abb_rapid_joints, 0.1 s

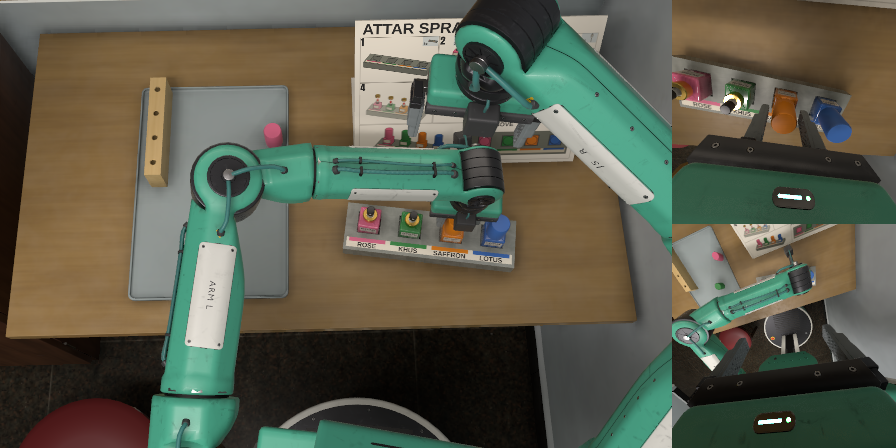R joints 143 15 -98 69 -42 112 -120, 490 -47 561, 0 1 -100, 0 -100 -1, 110. L joints 99 3 -101 86 99 -81 82, 546 -102 93, 0 1 -100, 2 -100 -1, 44. Torso joints 523. Base. Camera 101 60 1344, 32 3 -95, 11 -99 0
T_ROB_R: MoveAbsJ [143.5,14.9,-98.5,69.3,-42.3,112.0,-119.5], vmax, fine, tool0;
T_ROB_R: g_MoveTo 110.0;
T_ROB_L: MoveAbsJ [99.0,3.4,-100.9,86.3,99.5,-80.9,82.4], vmax, fine, tool0;
T_ROB_L: g_MoveTo 43.8;
Set_torso [523.1];
Set_base [0.0,0.0,0.0];

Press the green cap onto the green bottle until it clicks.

T_ROB_R: MoveAbsJ [143.6,14.8,-98.4,69.0,-42.2,112.2,-119.6], vmax, fine, tool0;
T_ROB_L: MoveAbsJ [100.8,3.6,-100.4,86.4,101.3,-81.6,82.1], vmax, fine, tool0;
Set_torso [521.7];
